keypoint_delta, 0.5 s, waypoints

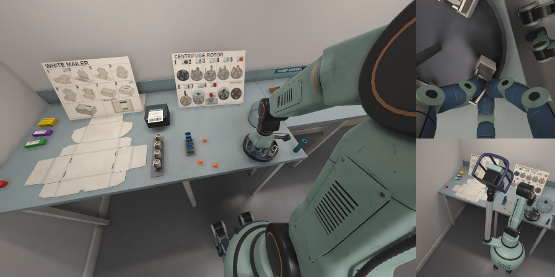R 217 539 334, 6 100 2, -63 6 -78, 0, tips 0 -10 146, 6 4 145, -6 4 145. Base. Head -17 53. Camera 1477, 0 80 60, 100 0 0

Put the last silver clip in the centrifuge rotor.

R500506500503500503497501496t500509495i490493494m510493494 B500500500
